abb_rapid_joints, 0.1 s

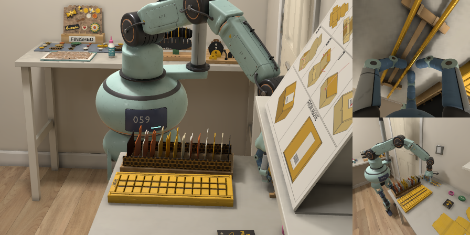R joints -26 58 64 -4 51 128, 557 290 11, 0 0 -100, -15 -99 0, 22, tips 0 -19 132, 16 9 133, -16 9 133. Torso joints 281. Base. Camera 1928 -191 689, -93 15 -33, 15 99 1
MoveAbsJ [-26.4,58.5,63.7,-4.2,51.0,127.6], vmax, fine, tool0;
g_MoveTo 21.6;
Set_thumb [0.0,-18.8,132.5];
Set_index [16.2,9.4,132.9];
Set_middle [-16.3,9.4,132.9];
Set_torso [281.3];
Set_base [0.0,0.0,0.0];

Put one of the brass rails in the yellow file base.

MoveAbsJ [-26.4,58.6,63.6,-4.3,51.1,127.6], vmax, fine, tool0;
g_MoveTo 19.7;
Set_thumb [0.0,-16.0,132.6];
Set_index [13.9,7.9,132.9];
Set_middle [-13.9,7.9,132.9];
